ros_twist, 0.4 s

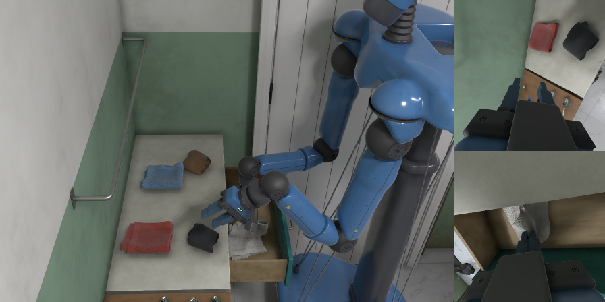R 399 -43 730, 0 18 -98, 1 -98 -18, 4. L 534 226 1020, 76 -9 -64, -64 0 -77, 39. Base. Camera 543 1187 2014, -4 -79 -62, -100 4 2

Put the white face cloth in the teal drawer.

right_twist: {linear: {x: -0.002, y: -0.114, z: 0.009}, angular: {x: 0.35, y: 0.01, z: -0.03}}
right_gripper: {position: 0.005}
left_twist: {linear: {x: 0.000, y: 0.000, z: 0.000}, angular: {x: 0.00, y: 0.00, z: 0.00}}
left_gripper: {position: 0.039}
cmd_vel: {linear: {x: 0.000, y: 0.000}, angular: {z: 0.000}}
